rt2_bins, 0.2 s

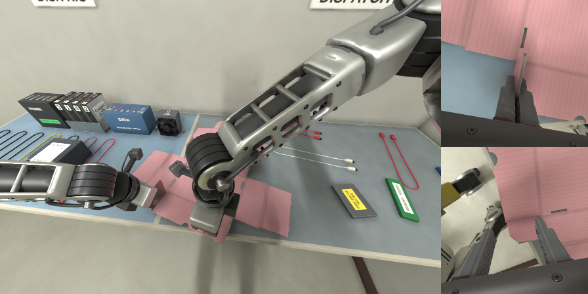R 264 10 109, 2 -1 -100, 95 -32 3, 52. L 356 196 45, 38 -15 -91, -37 -93 0, 2. Base. Head 0 45. Camera 121 0 482, 71 0 -71, 0 -100 0

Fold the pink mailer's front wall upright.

0 131 135 128 126 117 123 142 136 125 132 144 164 129 254 128 128 128 128 128
